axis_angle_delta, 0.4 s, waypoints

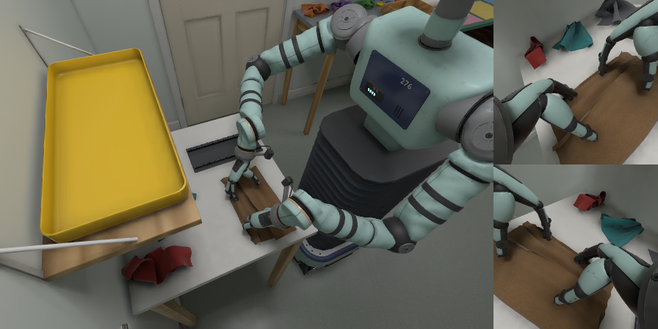R 491 -27 25, -27 34 -90, 96 13 -24, 72, tips 13 -2 105, 18 81 106, 5 84 104. L 490 77 25, -27 -34 -90, -96 14 23, 73, tips 12 3 105, 18 -83 106, 4 -82 105. Base. Camera 673 336 709, -26 -53 -80, -91 40 3

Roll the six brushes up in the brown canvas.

right position: 0.6 0.1 -0.4; rotation: -0.17 0.92 0.36 4.3; gripper: 5.0; thumb: 0.0 1.4 0.1; index: 0.0 -0.9 0.1; middle: -0.1 -0.8 0.1
left position: 0.6 -0.1 -0.3; rotation: 0.13 0.97 -0.22 3.1; gripper: 5.4; thumb: 0.0 -1.1 0.1; index: 0.0 0.8 0.1; middle: -0.1 0.3 0.1
